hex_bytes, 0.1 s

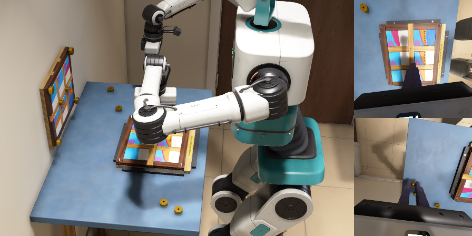R -69 1139 1754, 0 100 0, -11 0 -99, 16. L -53 1135 1417, 0 100 0, 100 0 1, 0. Base. Camera 1207, 1 60 80, 100 -1 0

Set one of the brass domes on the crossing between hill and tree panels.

8298CD7FD800800800F066D67F8800800800600AFF800800800
